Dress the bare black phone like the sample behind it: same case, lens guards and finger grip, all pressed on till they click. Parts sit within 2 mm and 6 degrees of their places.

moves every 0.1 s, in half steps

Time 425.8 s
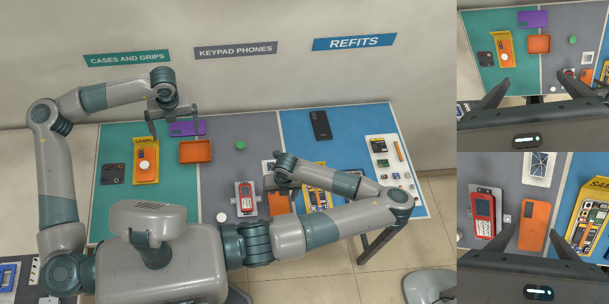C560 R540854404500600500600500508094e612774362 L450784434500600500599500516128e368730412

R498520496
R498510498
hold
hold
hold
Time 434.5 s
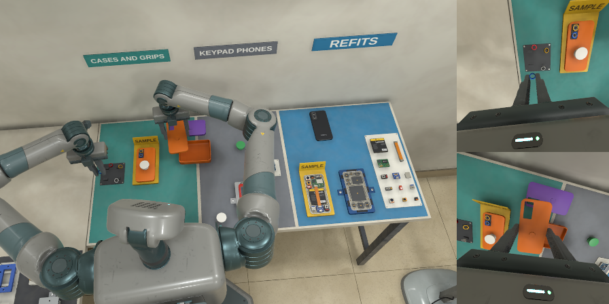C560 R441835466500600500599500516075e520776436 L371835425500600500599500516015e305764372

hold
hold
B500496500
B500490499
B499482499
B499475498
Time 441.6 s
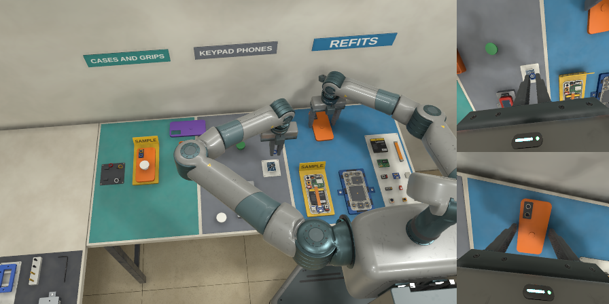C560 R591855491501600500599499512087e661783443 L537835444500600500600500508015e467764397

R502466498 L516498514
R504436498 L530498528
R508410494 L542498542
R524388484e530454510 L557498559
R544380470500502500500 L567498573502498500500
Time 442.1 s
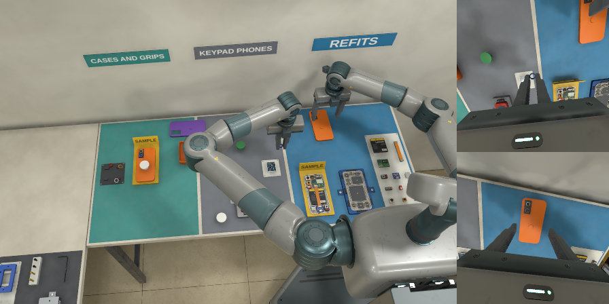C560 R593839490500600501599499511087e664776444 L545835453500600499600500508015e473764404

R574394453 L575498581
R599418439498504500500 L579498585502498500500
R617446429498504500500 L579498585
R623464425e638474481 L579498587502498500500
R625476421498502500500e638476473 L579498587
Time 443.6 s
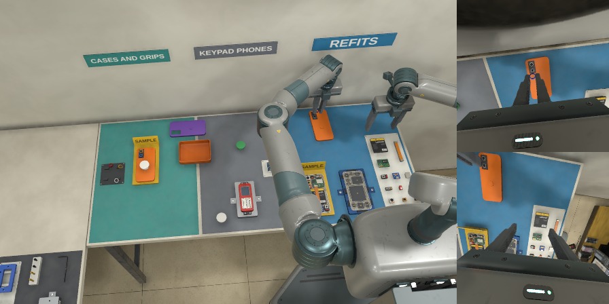C560 R637821463500600500600500508087e716767435 L586843499500600499599500511015e530768434

hold
hold
hold
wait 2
R498498498 L496498496
R496496498 L494498496
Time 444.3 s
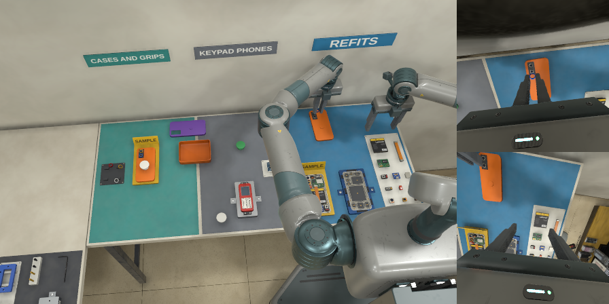C560 R637821463500600500600500508087e716767435 L586843499500600500599500512015e531769434

hold
hold
R498498498
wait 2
L498506498
L498518496
L498534496
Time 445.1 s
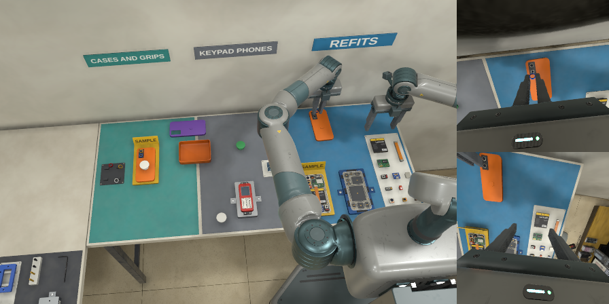C560 R637821463500600500600500508087e715767435 L585844499500600499599500512015e530769434

L498544496
L500542498
L500536498
L500526498
L498518498
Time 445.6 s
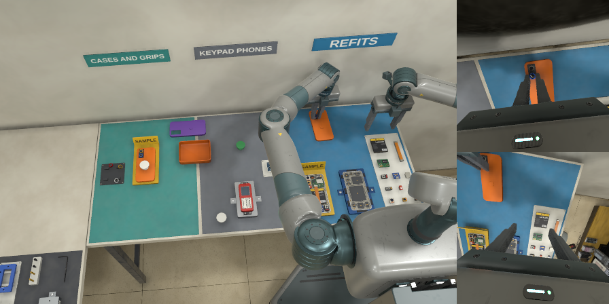C560 R636821463500600500600500508087e715767435 L585853499500600499599500512015e531774434

L498514498
L498514496
L498516496
L498518496
L498518496
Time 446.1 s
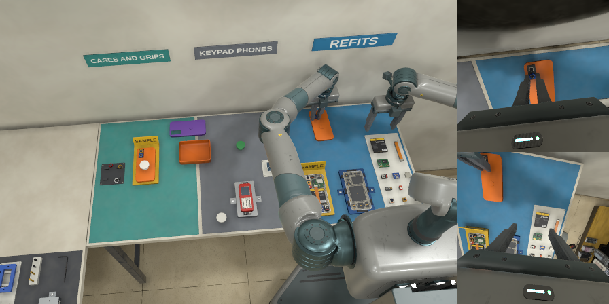C560 R636821463500600500600500508087e715767435 L585855499500600500599500512015e532775433

R498500500
L498508496
L498498496
L498496496
hold
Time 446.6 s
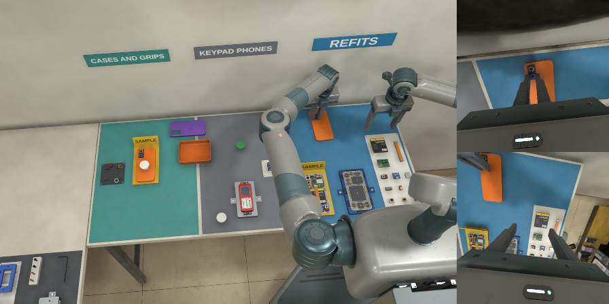C560 R636821464500600500600500508087e715767435 L585855499500600500599500512015e532775433

hold
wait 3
L500496496
hold
hold
L498496498500502500513
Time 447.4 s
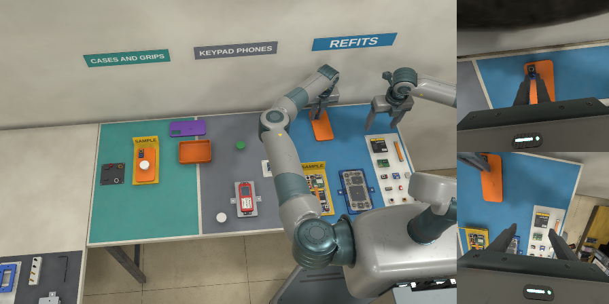C560 R636821463500600500600500508087e715767435 L585855499500600500599500512015e531775433

hold
hold
L500498496
hold
R498490498 L500486496
R498478498 L498466498
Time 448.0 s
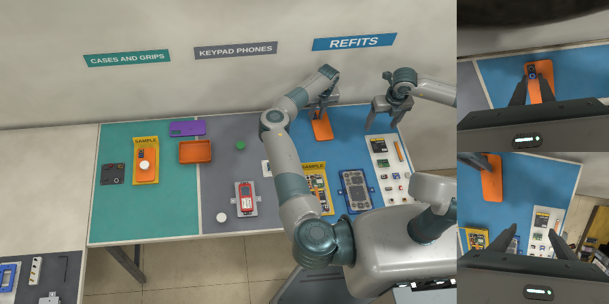C560 R636820463500600500600500508087e715767435 L585854499500600499599500511028e531775433

R500476498 L488434496502498500500
R502486498 L472408490
R502504498 L436406479500494502500
R502516500 L398422469498490502500
R500518500 L366450461498482506500
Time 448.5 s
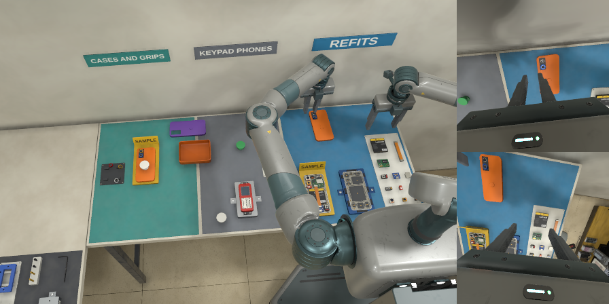C560 R637820464500600500600500508087e715766435 L574837496499600500599501515028e520766432

L350474457498474508500
L344490455498466510500
L342496453500462512500
L342496453500460514500
L344498453500460514500
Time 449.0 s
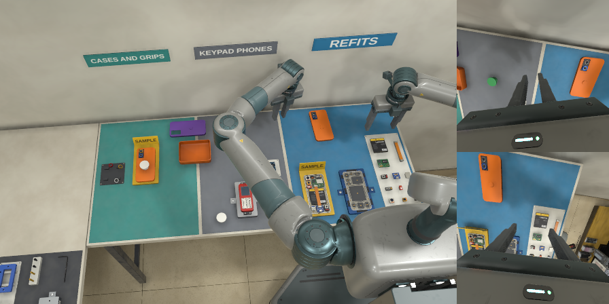C560 R637821464500600500600500508087e716767435 L540835486491600499591509540028e495763421

L344498455502458514500
L344498455502458514500
L342498455504460514500
L342496455504460514500
L344496455504460516500
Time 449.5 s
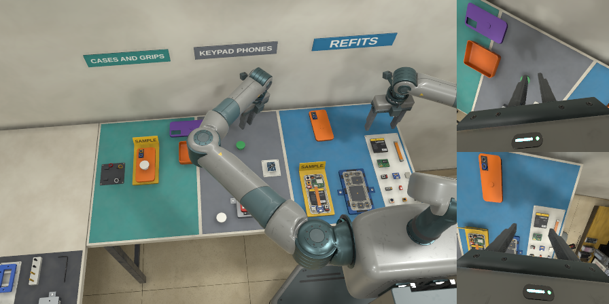C560 R637821464500600500600500508087e716767435 L506835477482598497574516566028e476762407

L344496455506460516500
L346498455506460516500
L344498455508460516500
L346496453508460516500e453494438
L344496455510460516500e457490440
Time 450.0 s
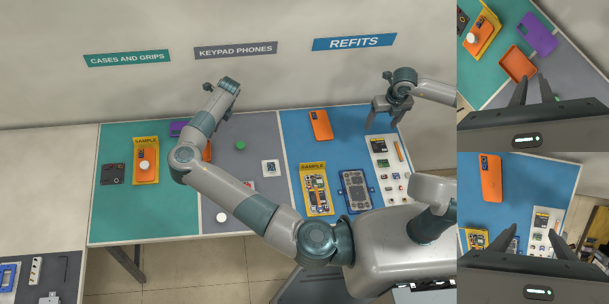C560 R637821464500600500600500508087e716767435 L472835467472596495548519586028e463761392

L346494455510462516500
L346496455512462516500
L346494455512462516500
L344496455514462516500
L344494455514462516500
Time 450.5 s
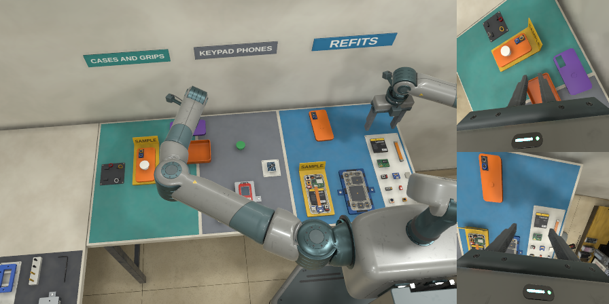C560 R637821464500600500600500508087e716767435 L438835458463593494520515597028e455760379

L346494455514462516500
L346496455514464518500
L346498455516464518500
L350504455514468516500
L350510457514472514500
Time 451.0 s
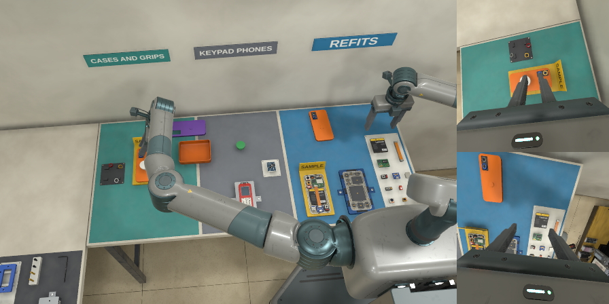C560 R637821464501600500600499508087e716767435 L404835448455589492492505600028e451761371

L364518461510480510500
L382526465508488508500
L412528473504494506500
L440524481
L468514490
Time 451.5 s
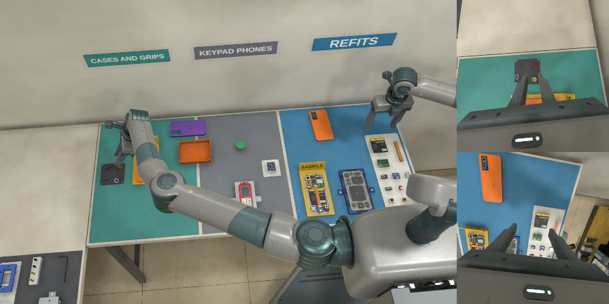C560 R636821464501600500600499508087e716767435 L382841442452587491483501599028e452765372

L486506496
L498500498
hold
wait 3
R504500498 L506496498
R506500498 L508496500
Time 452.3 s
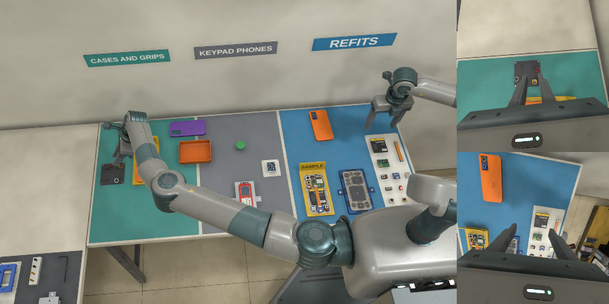C560 R637821464501600500600499508087e716767435 L381842442451587491484501599028e452766372

hold
R504498498
hold
hold
L500506498
L498516498
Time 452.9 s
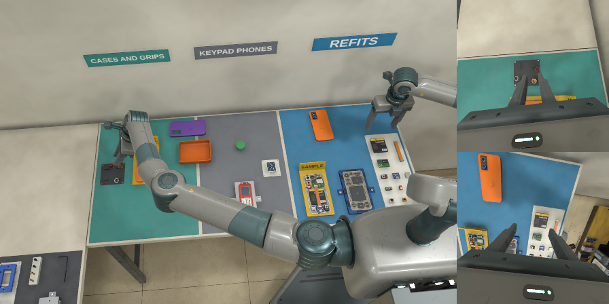C560 R637821464501600500600499508087e716767435 L382842442451587491484501599028e452766373

L498534496
L500548498
L502552498
L502546498
L502532496
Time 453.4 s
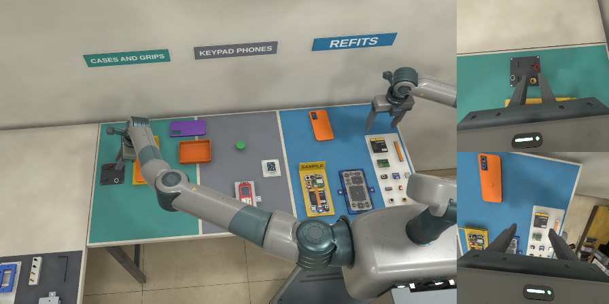C560 R637821464501600500600499508087e716767435 L381852442451587491484501599028e454770375

L504520496
L504508498
hold
hold
hold
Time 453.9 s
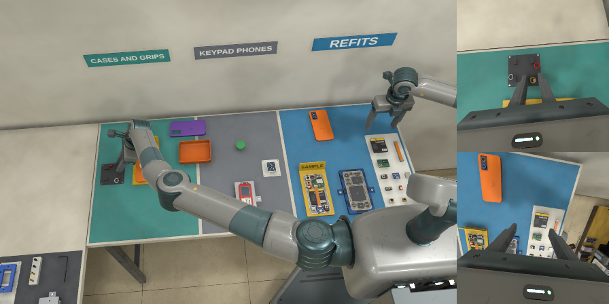C560 R637821464501600500600499508087e716767435 L381855442451587491484501599028e454772376

L502496496500500500472
hold
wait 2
L502494498
L502478498
L506456500e498476502
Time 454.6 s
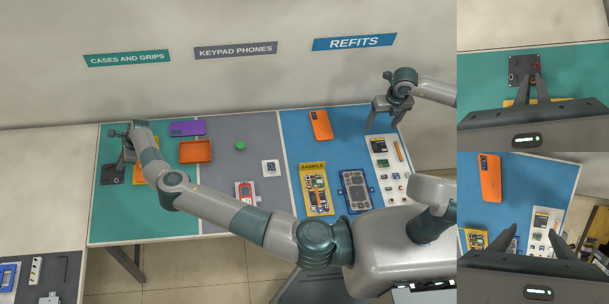C560 R637821464501600500600499508087e716767435 L381854442451587491484501599015e454772376

L518424502
L538400508498502500500
L574402519496506498500
L610420531494512494500
L638452537490520490500
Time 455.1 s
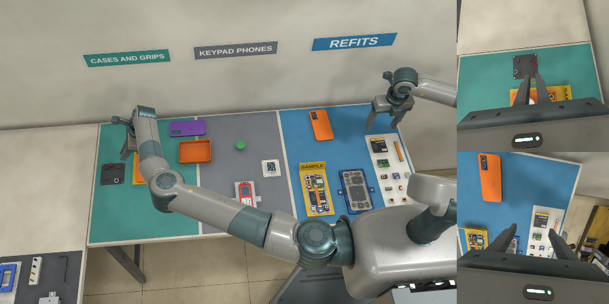C560 R637821464501600500600499508087e716767435 L391837445452587492487502599015e451762371

L652476543488526488500
L658492545486532486500
L660498545486536484500
L662500545486538482500
L662502545486538482500
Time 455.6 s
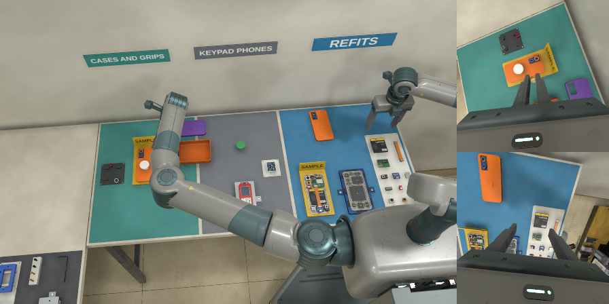C560 R637821464501600500600499508087e716767435 L424834455459591494511511599015e452760374

L664502545486538484500e529494558
L662500545488538484500
L662498545488538484500
L660500545490538484500
L660500545490538486500
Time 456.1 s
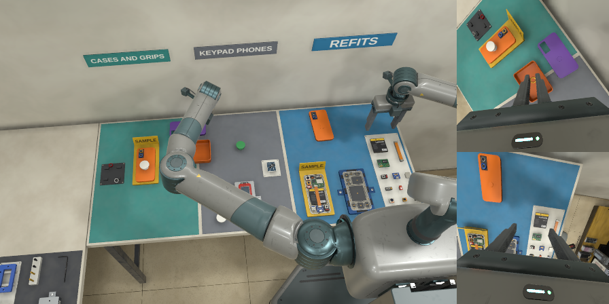C560 R637821464501600500600499508087e716767435 L458834466468595496540517590015e459760386

L658500543492538486500
L660498543492540486500
L660498543494540486500
L660498545494540486500
L658498545494540486500
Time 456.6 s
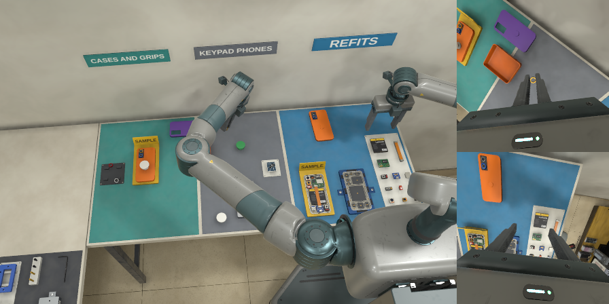C560 R637821464501600500600499508087e716767435 L492835476477597499566517573015e470761400

L658498545496540486500
L658498545496540486500e581502575
L658498545498540486500
L658498545498540486500
L658498543500540488500
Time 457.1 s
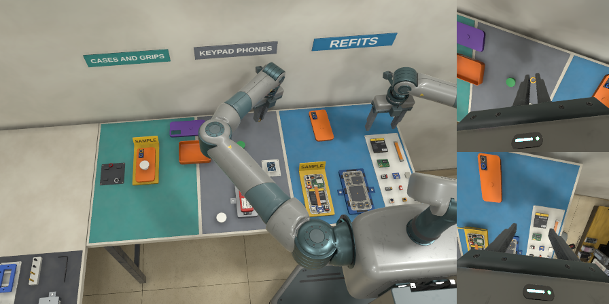C560 R637821464501600500600499508087e716767435 L526835486487599501586511549015e486762416

L658498543500540488500
L658500543502540488500
L658502543502540488500
L656510543502536490500
L650516543504530492500
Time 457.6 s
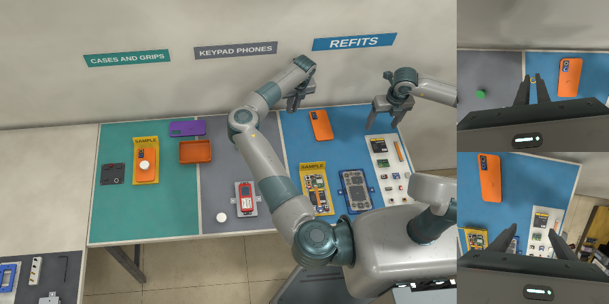C560 R637821464501600500600499508087e716767435 L560836496496600503598503522015e509764428

L634526537504520494500
L614532531504512496500
L582532523502506498500
L556524514
L528514506
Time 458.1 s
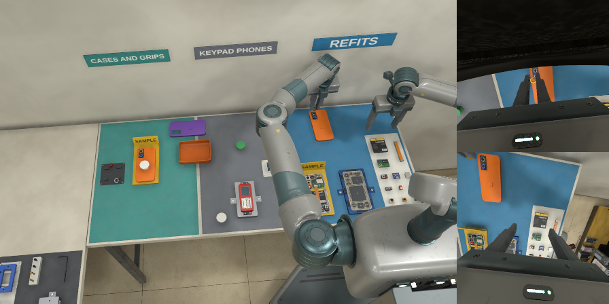C560 R638821464500600500600500508087e716767435 L584842503499600505599501512015e530768434

hold
L500500498
hold
hold
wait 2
L496498496
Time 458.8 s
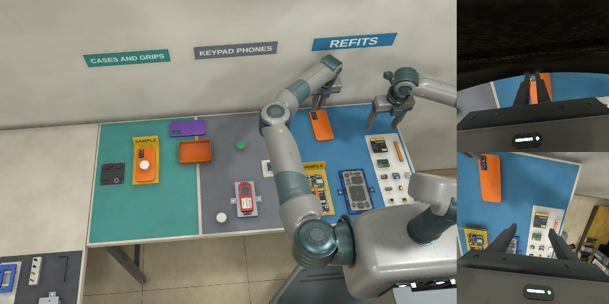C560 R637821464500600500600500508087e716767435 L585843504499600505599500512015e531768434

L494498496
hold
hold
hold
L498504504
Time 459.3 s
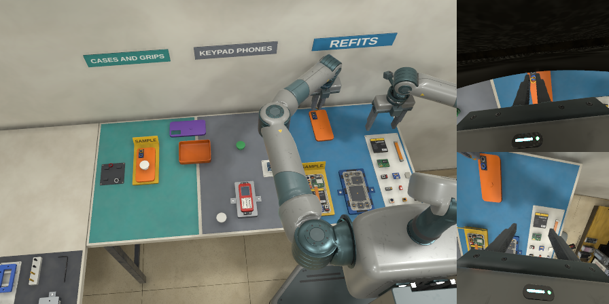C560 R637821464500600500600500508087e716767435 L585843504499600505599500512015e531768434

L496512512
L498530514
L498544512
L500548506
L498538502
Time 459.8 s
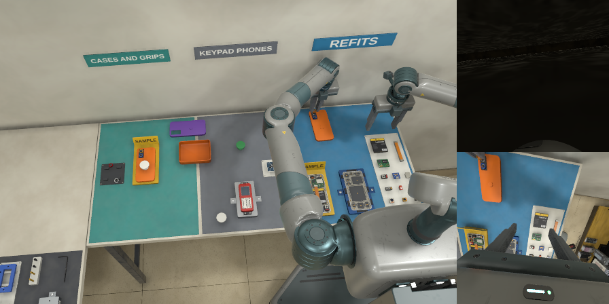C560 R637821464500600500600500508087e716767435 L584851507499600505599501512015e535772434

L498526498
L498518496
L498516496
L500514498
L498518498
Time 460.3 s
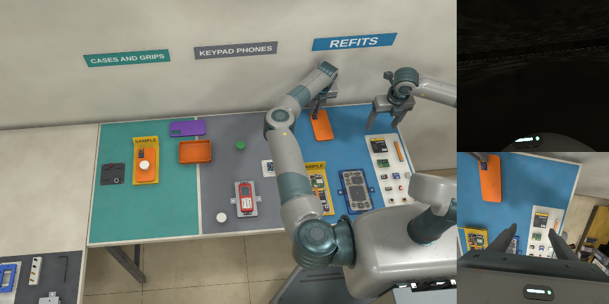C560 R637821464500600500600500508087e716767435 L584855506499600505599500512015e535775434

L498518498
L498518498
L498518498500500500500
L498508498
L498498498
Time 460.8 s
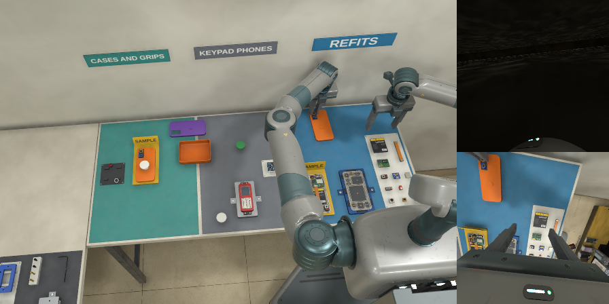C560 R637821464500600500600500508087e716767435 L584855507499600505599500512015e536775434

L498496498
hold
hold
L498496498502500500539
hold
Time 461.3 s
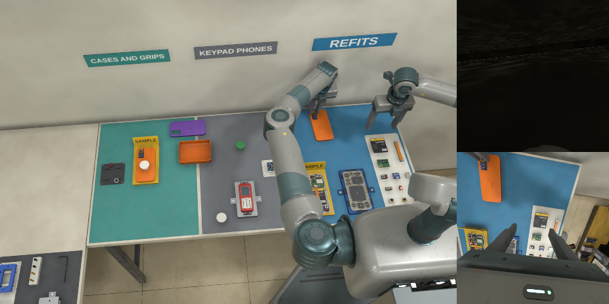C560 R637821464500600500600500508087e716767435 L584855507499600505599500512036e536775434

hold
hold
L500494496
L500480496
L498458494
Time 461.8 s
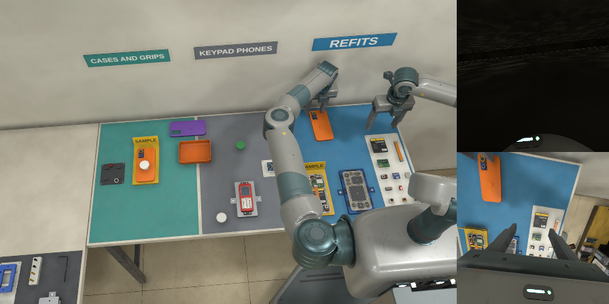C560 R637821464500600500600500508087e716767435 L584853507499600505599500512054e535774434

L488426486
L474404470
L447408438
L423428407
L405460383
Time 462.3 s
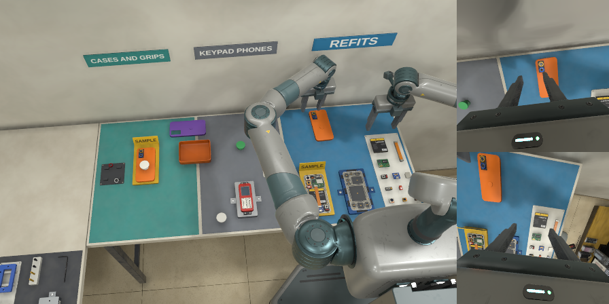C560 R638821464500600500600500508087e716767435 L577837498499600506599500512054e519765432

L397482375496500498500
L395494371
L395498371494500500500
L397500369
L397500369494500500500
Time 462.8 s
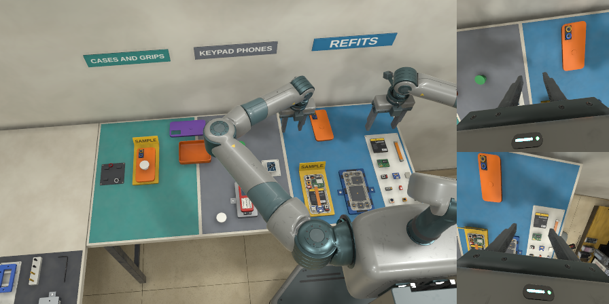C560 R637821464500600500600500508087e716767435 L553835469499600505599500511054e488764417

L397500369
L395500369
L395500369496500500500
L397500371
L397500371494500500500
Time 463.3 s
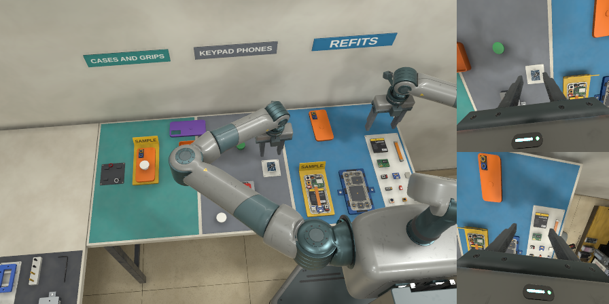C560 R637821464500600500600500508087e716767435 L531835442500600504599500512054e463764393

L397500371e417486365
L397500371
L399500371
L399500371496500500500
L399502371
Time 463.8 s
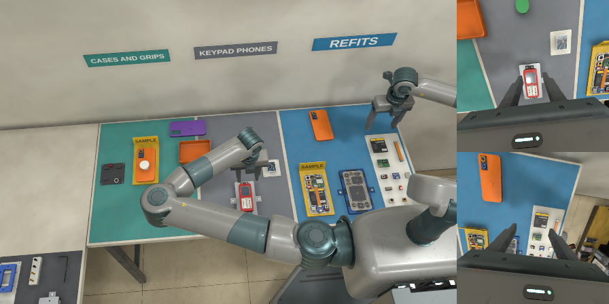C560 R637821464500600500600500508087e716767435 L508835414500600502599500511054e447761360

L399506373
L403512377
L413518389
L427522405
L447522430498500502500
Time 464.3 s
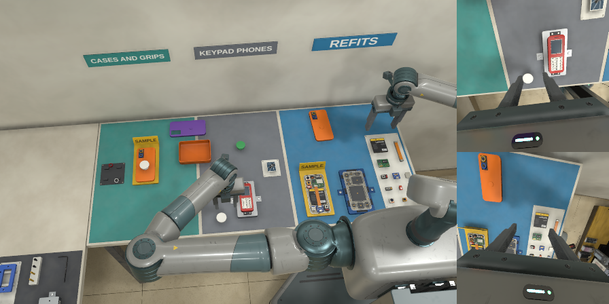C560 R637821464500600500600500508087e716767435 L489839390500600501599499511054e443757322

L462518452
L480510474
L492504488
hold
hold
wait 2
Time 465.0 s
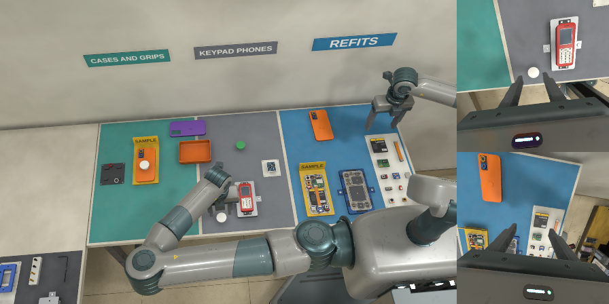C560 R637821464501600500600499508087e716767435 L485841386500600500599500511054e444756314

hold
L504498498
hold
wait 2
L504508498
L504520498
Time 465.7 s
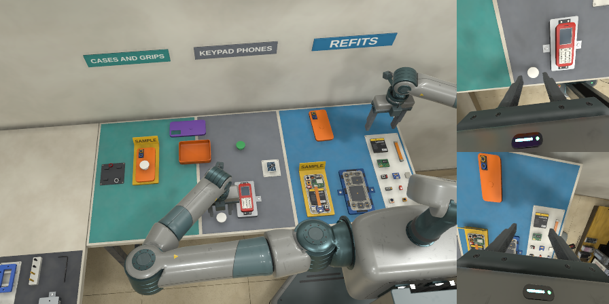C560 R637821464501600500600499508087e716767435 L486842386500600500599500511054e443756314

L504538498
L504550500
L504554498500500500500
L502548498
L502534498
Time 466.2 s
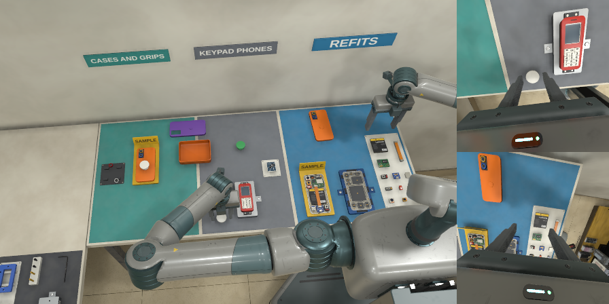C560 R637821464501600500600499508087e716767435 L486852386500600500599500512054e443757317

L502522498
L502510500500500500500
L502504498
hold
hold
hold
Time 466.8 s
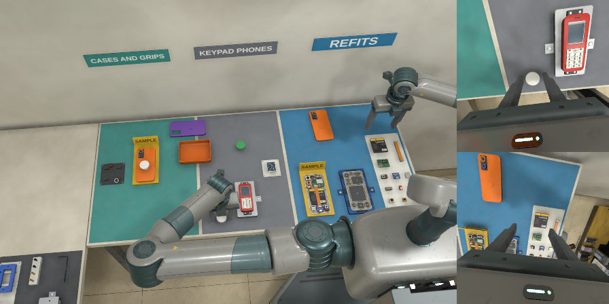C560 R637821464501600500600499508087e716767435 L486855386500600500599500512054e443757319

L502498498500500500460
L502498498500500500460
L502498498500500500460
L502498498500500500490
L502488498500500500490
L502470498500500500490
